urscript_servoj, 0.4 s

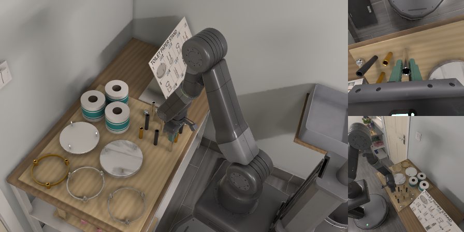R joints 9 45 112 0 23 -9, 413 -120 858, 0 0 -100, 0 100 0, 17. Torso joints 515. Base. Camera 39 702 2066, 27 -58 -76, -83 -54 11
servoj([0.1516, 0.7923, 1.9483, 0.0039, 0.3993, -0.1560])
rq_move(215)
set_torso([0.515])
set_base([0.000, 0.000, 0.0000])

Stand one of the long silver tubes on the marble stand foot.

servoj([0.1516, 0.7590, 1.9504, 0.0038, 0.4303, -0.1558])
rq_move(255)
